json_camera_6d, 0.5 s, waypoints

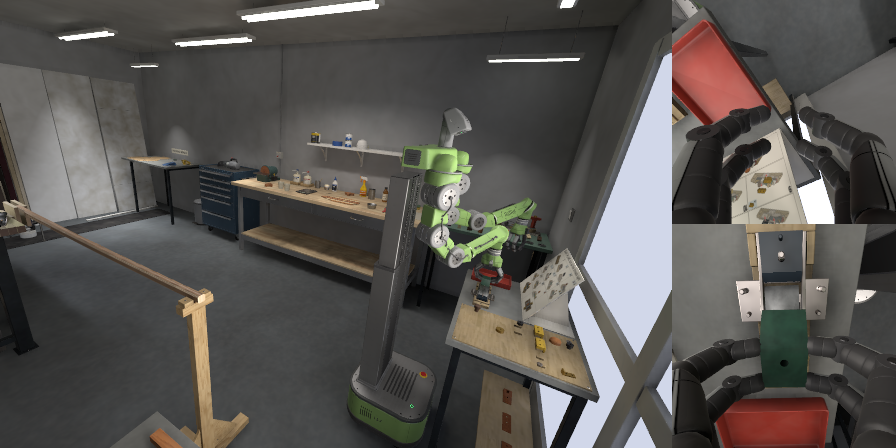R 770 289 1520, -8 94 32, -86 -23 45, 33, tips 18 -24 131, 18 25 130, -18 25 130, -18 -24 130. L 1029 140 1713, -9 94 32, 88 -7 46, 26, tips 18 21 146, 18 -21 147, -18 -21 147, -18 21 147. Base. Camera 766, 8 -94 -32
{"right": {"position": [0.770, 0.289, 1.520], "rotation": [-0.497, 0.237, -0.834, -0.864, -0.227, 0.450], "gripper": 0.033, "thumb": [0.018, -0.024, 0.131], "index": [0.018, 0.025, 0.130], "middle": [-0.018, 0.025, 0.130], "ring": [-0.018, -0.024, 0.130]}, "left": {"position": [1.029, 0.140, 1.713], "rotation": [-0.460, -0.319, 0.829, 0.884, -0.074, 0.462], "gripper": 0.026, "thumb": [0.018, 0.021, 0.146], "index": [0.018, -0.021, 0.147], "middle": [-0.018, -0.021, 0.147], "ring": [-0.018, 0.021, 0.147]}, "base": [0.000, 0.000, 0.000]}

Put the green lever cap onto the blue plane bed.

{"right": {"position": [0.768, 0.313, 1.528], "rotation": [-0.497, 0.236, -0.835, -0.864, -0.220, 0.452], "gripper": 0.018, "thumb": [0.018, -0.010, 0.123], "index": [0.018, 0.004, 0.120], "middle": [-0.018, 0.005, 0.120], "ring": [-0.018, -0.005, 0.122]}, "left": {"position": [1.029, 0.140, 1.714], "rotation": [-0.460, -0.320, 0.828, 0.884, -0.074, 0.462], "gripper": 0.026, "thumb": [0.018, 0.021, 0.146], "index": [0.018, -0.021, 0.147], "middle": [-0.018, -0.021, 0.147], "ring": [-0.018, 0.021, 0.147]}, "base": [0.000, 0.000, 0.000]}
